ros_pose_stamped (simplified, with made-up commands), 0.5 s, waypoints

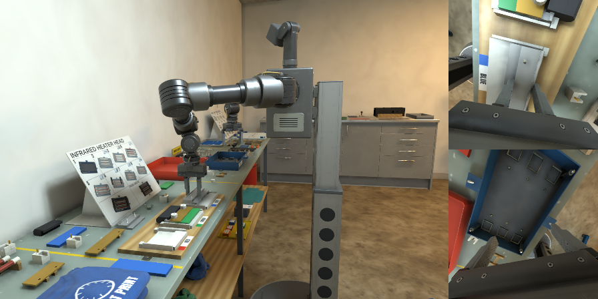R 411 -443 148, 0 0 -100, -75 -66 0, 110. L 420 258 54, -1 0 -100, 100 0 -1, 38. Base. Camera -12 1413 461, 24 -95 -18, -97 -24 -2
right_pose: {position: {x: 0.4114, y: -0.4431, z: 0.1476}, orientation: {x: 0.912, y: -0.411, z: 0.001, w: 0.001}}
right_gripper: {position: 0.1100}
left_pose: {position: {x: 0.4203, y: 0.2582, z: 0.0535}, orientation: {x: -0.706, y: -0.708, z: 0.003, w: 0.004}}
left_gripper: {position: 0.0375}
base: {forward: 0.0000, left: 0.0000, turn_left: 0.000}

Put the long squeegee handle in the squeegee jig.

right_pose: {position: {x: 0.4113, y: -0.4432, z: 0.1476}, orientation: {x: 0.912, y: -0.411, z: 0.001, w: 0.001}}
left_pose: {position: {x: 0.4207, y: 0.2583, z: 0.0435}, orientation: {x: -0.706, y: -0.708, z: 0.003, w: 0.004}}
left_gripper: {position: 0.0288}
